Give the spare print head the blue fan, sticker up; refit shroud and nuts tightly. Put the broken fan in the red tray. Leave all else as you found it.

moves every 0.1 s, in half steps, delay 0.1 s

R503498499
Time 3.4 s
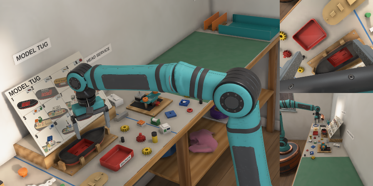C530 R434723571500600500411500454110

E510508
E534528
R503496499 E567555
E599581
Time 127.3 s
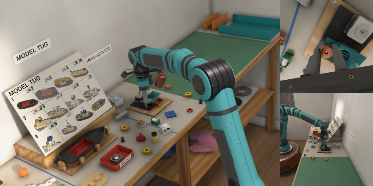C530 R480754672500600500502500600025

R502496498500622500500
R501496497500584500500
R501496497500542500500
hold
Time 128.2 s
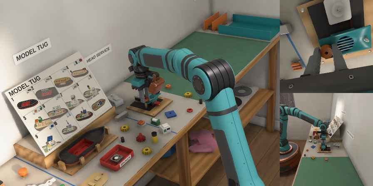C530 R480754672500600500563500577028

R502496499500396500500
R502498499500376500500
R501498497500370500500
R500498498500368500500
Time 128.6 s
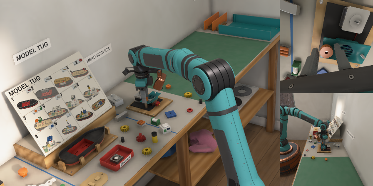C530 R480754672500600500511500599034

R500498498500368500500
R501498498500368500500
R501498498500368500500
R501496499501370501500
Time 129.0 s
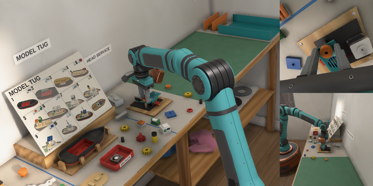C530 R480754672500600500434500575034

R502496499501370502500
R502496499501370502500
R502498498500368500500
R500498498500368500500
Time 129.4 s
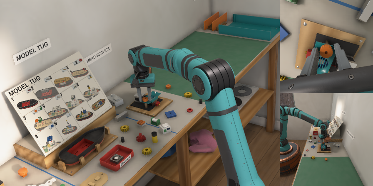C530 R480754672500600500400500502034

R500498498500368500500
R501498498500368500500
R501498498500370500500
R501496499499370501500
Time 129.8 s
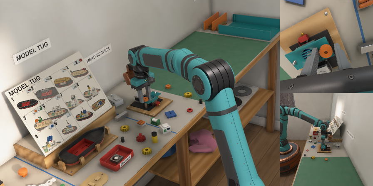C530 R480754672500600500432500427034

R502496499498370501500
R502498499500368500500
R502498498500368500500
R500498498500368500500
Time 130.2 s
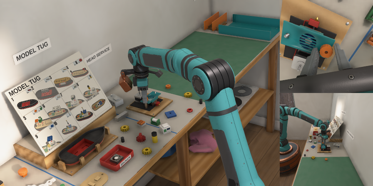C530 R480754672500600500508500400034

R500496500499368502500
R500498500499370502500
R501496498500370500500
R502498499500368500500
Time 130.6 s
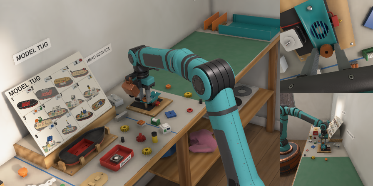C530 R480754672500600500580500439034

R501496497500376500500
R502498500500414500500
hold
hold
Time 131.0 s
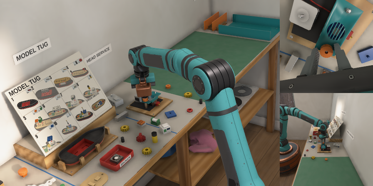C530 R480754672500600500600500510034

R500498498
hold
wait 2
R500496498500506500480
R500496498500518500500
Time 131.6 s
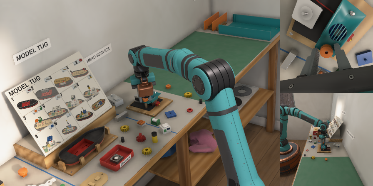C530 R480754672500600500599500514034

R500496498500552500500
R500498498500588500500
R500498498500612500500
R500498498500618500500
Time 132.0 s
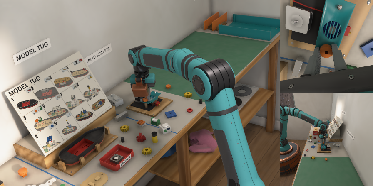C530 R480754672500600500597500477024

R501498497500620500500
R502498499500620500500
R502496499500620500500
R501496498500620500500
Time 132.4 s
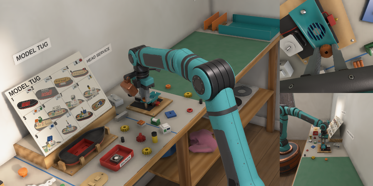C530 R480754672500600500546500411024

R501496498500620500500
R501496498500622500500
R500496498500622500500
R500496498500616500500
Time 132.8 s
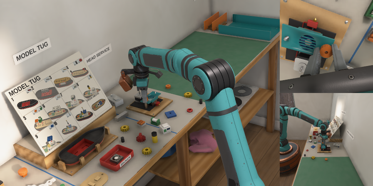C530 R480754672500600500471500404024

R501496498500592500500
R501496497500568500500
R500496497500550500500
R500496497500544500500
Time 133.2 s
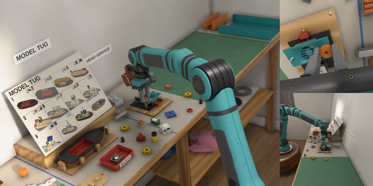C530 R480754672500600500432500427024

R500496497500544500500
R501496498500544500500
R501496498500544500500
R501496498500542500500
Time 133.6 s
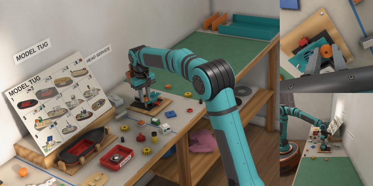C530 R480754672500600500414500449024

R501496498500544500500
R501496498500544500500
R501496498500544500500
R501496498500542500500
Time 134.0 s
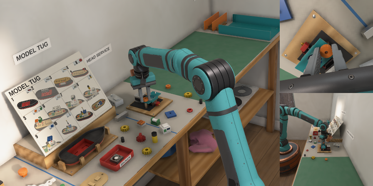C530 R480754672500600500403500474024

R500496498500536500500
R500498498500498500500
hold
hold
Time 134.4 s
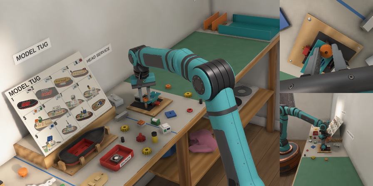C530 R480754672500600500401500486024

hold
hold
R500498498500498500518
hold
hold
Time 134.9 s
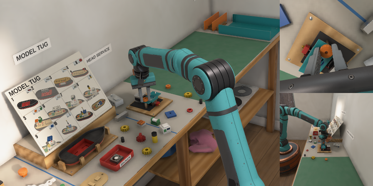C530 R480754672500600500401500483024

hold
hold
hold
R502482500500484500500
R504468503500468500500
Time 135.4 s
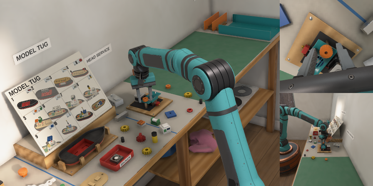C530 R480754672500600500402500482042

R514462521500458500500
R528468543500456500500
R545480573500456500500
R557490592500456500500
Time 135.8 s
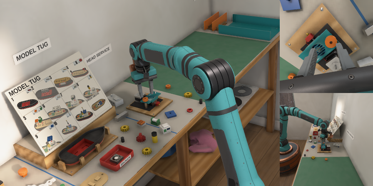C530 R483748677500600500409500458042

R563496605500456500500
R566498608500456500500
R567498609502454501500
R566500609502454501500
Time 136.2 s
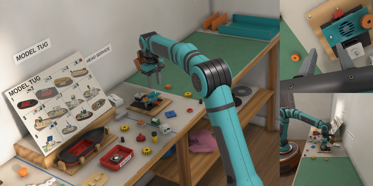C530 R495748696500600500425500434042

R563502605500456500500
R559510598500456500500
R546532575502456499500
R533550552502456499500
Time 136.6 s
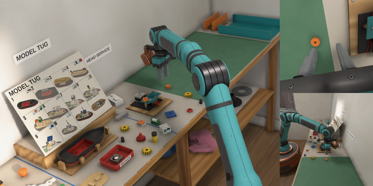C530 R506749715499600499447499415042

R517554525502456499500
R507544510500458500500
R500524500500470500500
R499508498
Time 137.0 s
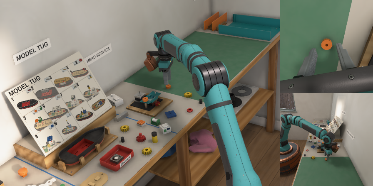C530 R509759721500600500472499404042

hold
hold
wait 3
R497496497
R497496495
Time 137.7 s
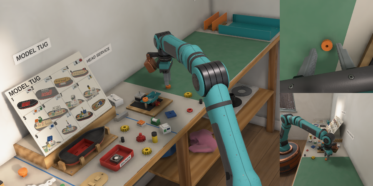C530 R509759721500600499475499403042

hold
hold
hold
R500508498502500500496
R500518498
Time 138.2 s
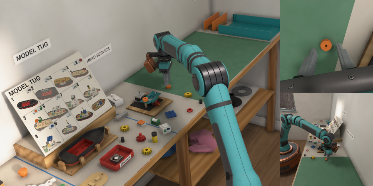C530 R509759720500600500475500403042

R500526498
R500526500
R501524498
R501520498
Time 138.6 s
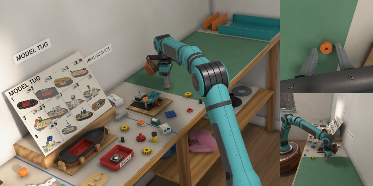C530 R509764721500600500475500403038

R500512498
hold
hold
R499496496500500500482
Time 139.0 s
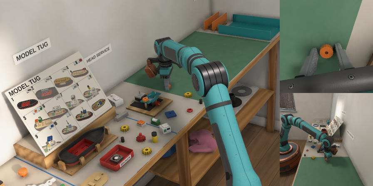C530 R509767721500600500475500403038

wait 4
R500496498500500500495
hold
hold
R500478498500484500500
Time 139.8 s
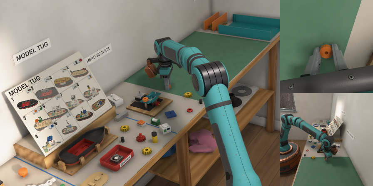C530 R509767720500600500475500403025

R500458498500468500500
R500436498500456500500
R499428494500454500500
R492426483500454500500
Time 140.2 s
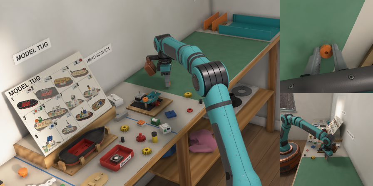C530 R509761720500600500491500400025

R484432466500454500500
R475450450500454500500
R468470437500454500500
R465486431500454500500
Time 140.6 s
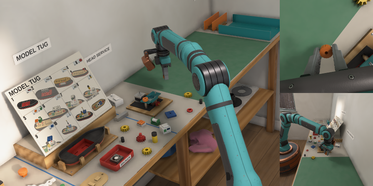C530 R507749716500600500521500402025

R465494427500454500500
R463496427500454500500
R464498426499454502500
R463498427499454502500
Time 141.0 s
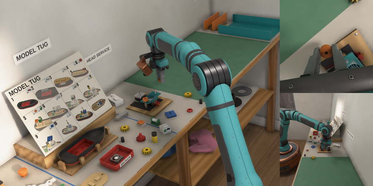C530 R499748702500600500551500414025

R467500430500454500500
R473508444500454500500
R481512459499456499500
R490512479497470500500
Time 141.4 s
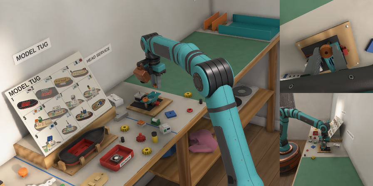C530 R494748691500600501572501430025

hold
hold
hold
hold
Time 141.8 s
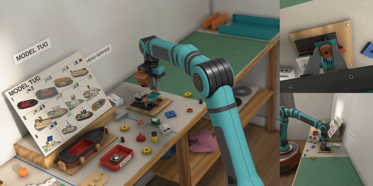C530 R493750688500600499580500441025

hold
hold
R502496499
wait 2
R500498497
R500502497
R500504497
R499506498
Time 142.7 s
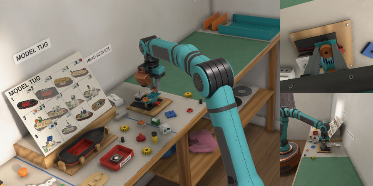C530 R493751688500600499580500440025

R500508500
R500508500
R502508499
R500508497
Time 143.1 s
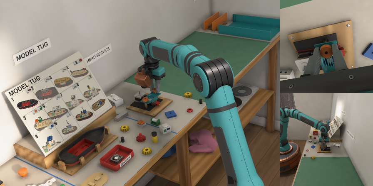C530 R493753689500600499580500440025

R500506497
hold
hold
hold
R502500499502546499500
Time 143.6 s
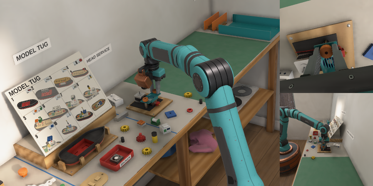C530 R493754688500600499580500440025

R502500499502590499500
R502500499500622500500
R501500498500628500500
R501500498500630500500
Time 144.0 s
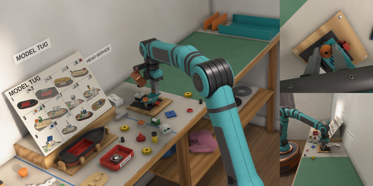C530 R493754688500600499538500408025

R501500498500630500500
R500500498500630500500
R502500498500628500500
R501500497500628500500
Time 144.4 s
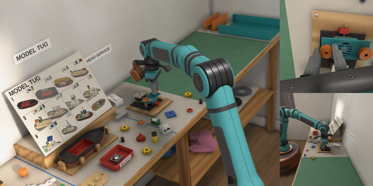C530 R493754689499600500459500409025

R501500497502628499500
R502500499502630499500
R501500498500630500500
R501500498500630500500
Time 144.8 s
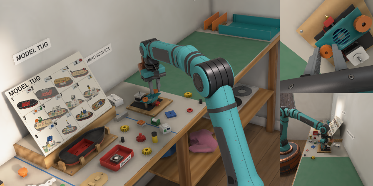C530 R493754689500600500406500467025

R500500498500630500500
R500500498500630498500
R502500498500630498500
R501500497500628500500
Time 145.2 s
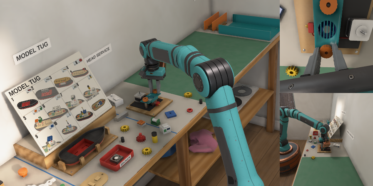C530 R493754689500600501411500546025

R501500497500628500500
R500498497500628500500
R501498498500630500500
R501498498500630500500
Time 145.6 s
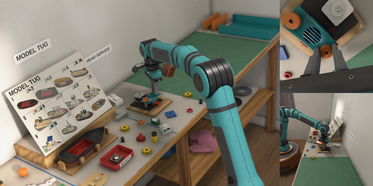C530 R493754689500600501472500596025

R500498498500628500500
R500498498500628500500
R500498498500620500500
R501498497500584500500
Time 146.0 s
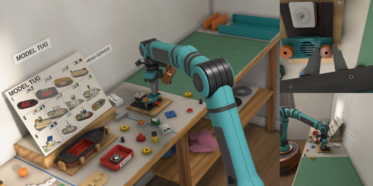C530 R493754688500600500551500586025

hold
hold
hold
hold
R500498497500486500510
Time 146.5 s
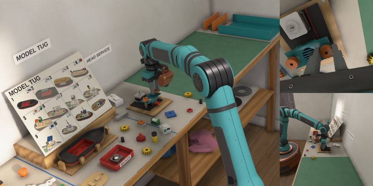C530 R493754688500600500572500570025

R500498497500466500509
R501498499500428500500
R500498500500396500500
R500498500500376500500
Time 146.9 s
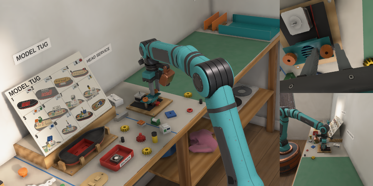C530 R493754688500600500556500583034

R499498498500370500500
R502496498500368500500
R500496498500368500500
R500496498500368500500
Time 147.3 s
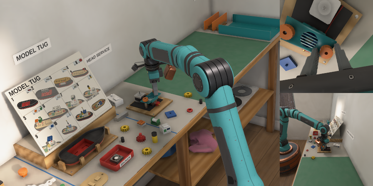C530 R493754689500600500480500598034

R499498497500368500500
R501498498500370500500
R500498497501370501500
R501496497501370502500
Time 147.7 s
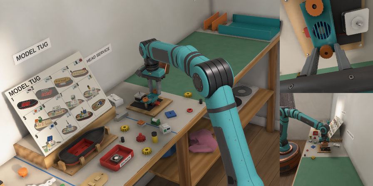C530 R493754689501600500409501541034

R501496497501368502500
R500496500500368500500
R500498500500368500500
R501498498500368500500
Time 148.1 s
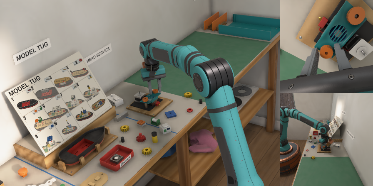C530 R493754688500600500405500470034

R502498497500370500500
R501496499500370500500
R499496498500370500500
R499498498498368501500
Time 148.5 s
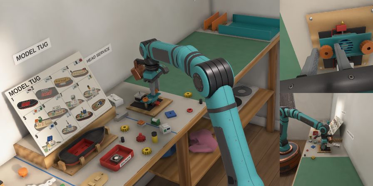C530 R493754688500600500458500409034

R500498498498368500500
R502498498500368500500
R500496498500368500500
R501496498500370500500
